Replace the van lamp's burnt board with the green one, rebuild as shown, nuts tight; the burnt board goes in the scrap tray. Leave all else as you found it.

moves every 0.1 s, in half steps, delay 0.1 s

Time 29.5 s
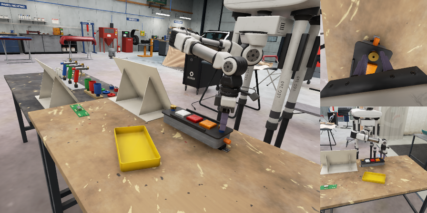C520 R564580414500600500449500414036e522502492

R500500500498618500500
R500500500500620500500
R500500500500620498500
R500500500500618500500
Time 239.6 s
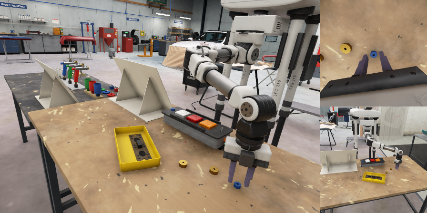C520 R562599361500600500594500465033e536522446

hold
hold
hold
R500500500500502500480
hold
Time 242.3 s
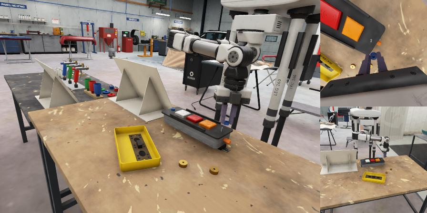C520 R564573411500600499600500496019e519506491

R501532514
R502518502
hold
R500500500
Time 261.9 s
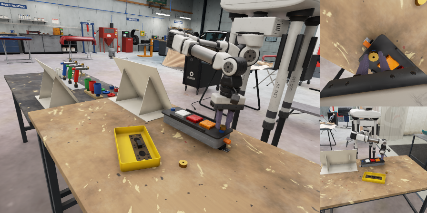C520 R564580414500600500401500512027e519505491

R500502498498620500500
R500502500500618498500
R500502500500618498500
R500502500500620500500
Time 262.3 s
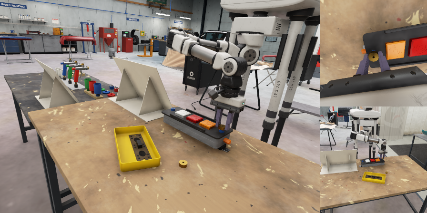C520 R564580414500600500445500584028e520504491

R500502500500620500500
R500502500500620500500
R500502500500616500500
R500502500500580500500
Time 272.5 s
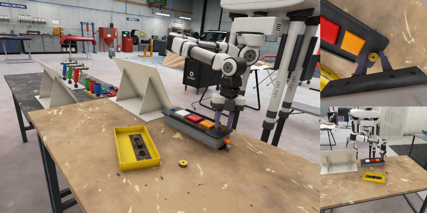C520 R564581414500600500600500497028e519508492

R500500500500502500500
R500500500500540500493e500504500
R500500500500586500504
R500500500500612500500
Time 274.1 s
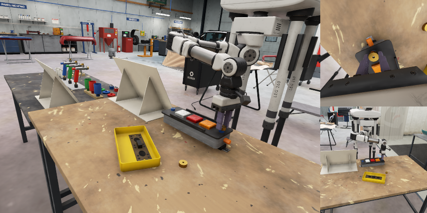C520 R564581414500600500405500469027e519507492

R500500500500620500500
R500500500500618500500
R500500500500618500500
R500500500500620500500
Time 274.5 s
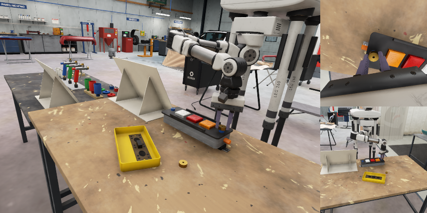C520 R564581414500600500415500553027e519505491

R500500500500620500500
R500500500500618500500e500502500
R500500500500618500500
R500500500498620500500
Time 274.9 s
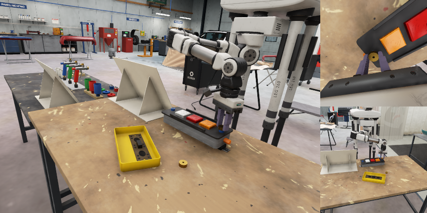C520 R564581414500600500486500599027e520505491

R500500500498616500500
R500500500500580500500
R500500500500534500500
hold
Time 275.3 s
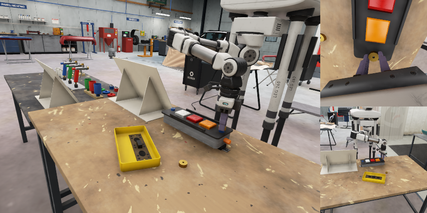C520 R564581414500600500551500586027e520503491

hold
R500500500500500500510
R500500500500500500509
hold
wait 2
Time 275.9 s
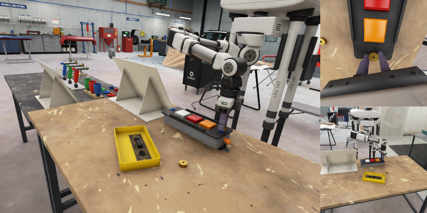C520 R564581414500600500552500585037e520503491

hold
R500500500500496500500
R500500500500464500500
R500500500500422500500
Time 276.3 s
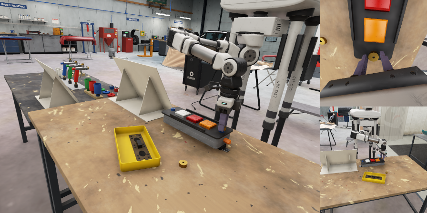C520 R564581414500600500543500590036e520503491

R500500500500396500500
R500500500500390500500
R500500500500390500500
R500500500500390500500e498512502
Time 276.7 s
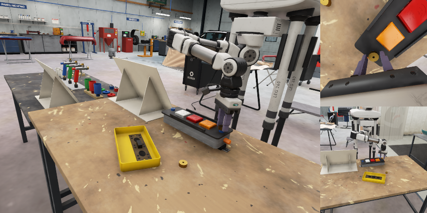C520 R564581414500600500467500595036e520504491

R500500500500390500500
R500500500500392500500
R500500500500392500500
R500500500500390500500
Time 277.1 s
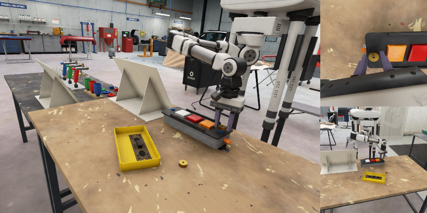C520 R564581414500600500409500542036e519506492

R500500500500390500500
R500500500500390500500
R500500500500390500500
R500500500500390500500
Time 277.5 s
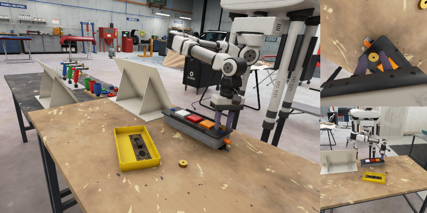C520 R564581414500600500407500464036e519506491

R500500500500390500500
R500500500500390500500e498510502
R500500500500390500500
R500500500500390500500
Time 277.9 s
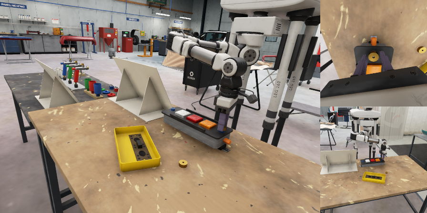C520 R564581414500600500462500408036e519507492

R500500500500390500500
R500500500500390500500
R500500500500390500500
R500500500500392500500
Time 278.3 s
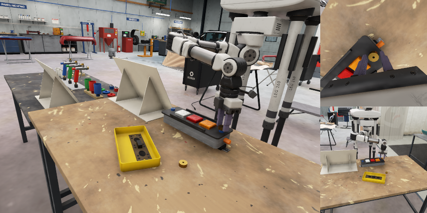C520 R564581414500600500540500408036e519508492

R500500500500392500500
R500500500500390500500e500506500
R500500500500390500500
R500500500500392500500
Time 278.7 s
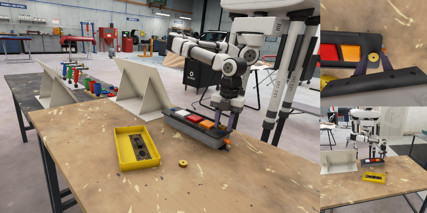C520 R564581414500600500594500465036e519508492

R500500500500426500500
R500500500500470500500
hold
R500500500500500500483
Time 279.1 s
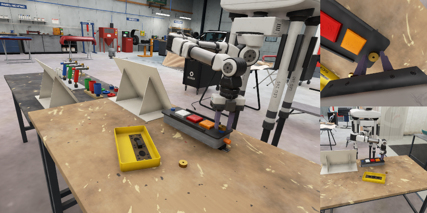C520 R564581414500600500600500498036e519508492

hold
hold
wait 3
R500500500500502500500
R500500500500538500500
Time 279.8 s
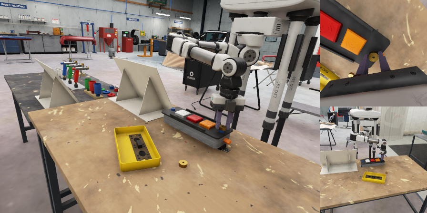C520 R564581414500600500600500498027e519508492

R500500500500582500490
R500500500500606500500e500502500
R500500500500612500500
R500500500500614500500
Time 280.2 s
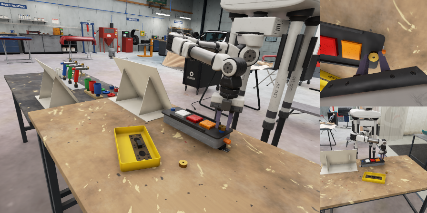C520 R564581414500600500582500442027e519508492

R500500500500614500500
R500500500500614500500
R500500500500614500500
R500500500500614500500e500506498
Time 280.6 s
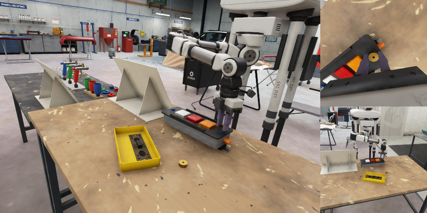C520 R564581414500600500512500401027e519507492

R500500500500614500500
R500500500500614500500
R500500500500614500500
R500500500500614500500
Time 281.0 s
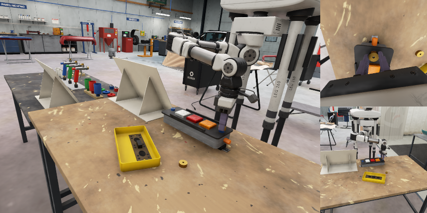C520 R564581414500600500434500424027e519507492

R500500500500614500500
R500500500498614500500
R500500500498614500500
R500500500500614498500
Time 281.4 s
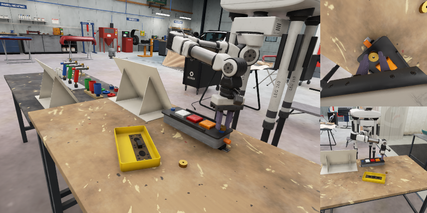C520 R564581414500600500400500498027e519506492

R500500500500612498500
R500500500500604500500
R500500500500594500500
R500500500500580500500
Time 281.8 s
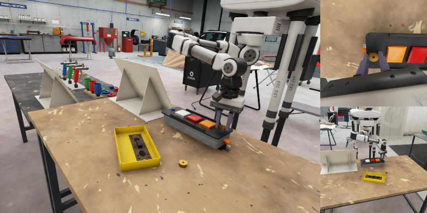C520 R564581414500600500428500569027e519505491

R500500500500568500500e500504500
R500500500498556500500
R500500500498544500500
R500500500500534500500
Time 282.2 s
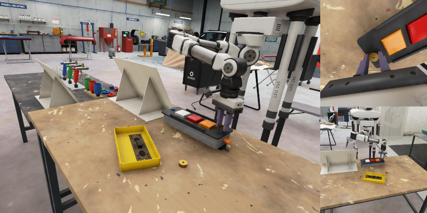C520 R564581414500600500467500594027e519505491

R500500500500526498500
R500500500500516498500
hold
hold
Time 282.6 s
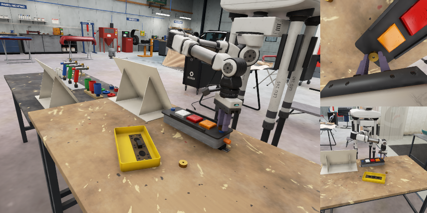C520 R564581414500600500481500598027e519505491

R500500500500502500515
hold
hold
hold
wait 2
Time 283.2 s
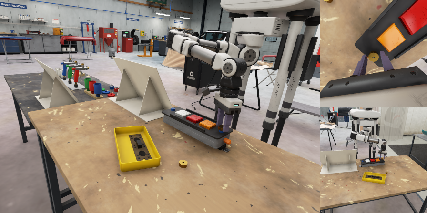C520 R564581414500600500481500598042e519505491

hold
R500484498
R498464498500498500500
R483458487500478500500
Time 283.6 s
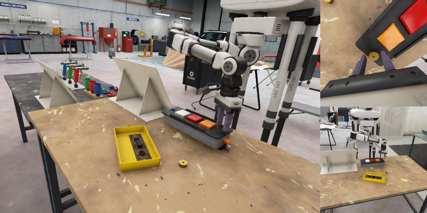C520 R564578414500600500481500598042e520503492

R464464470500454500500
R441478451500428500500
R427492440500408500500
R418500434500398500500
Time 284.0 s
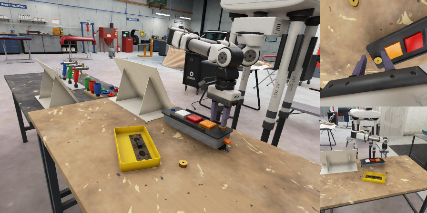C520 R553572405501600500438500578042e520503489

R418502432498396502500
R418502434498396502500
R422504436500394500500
R433512446500398500500
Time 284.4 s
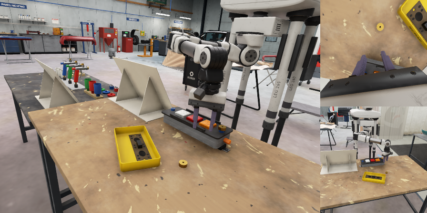C520 R536573391501600501401501513042e521508480

R446520457498406502500
R456544464498436502500
R464572470
R477574479500494500500
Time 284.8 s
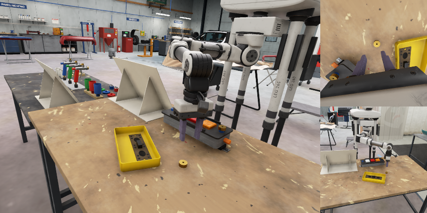C520 R526582383500600500406501467042e522514473

R490558493
R498530498498500502500
hold
R500502500
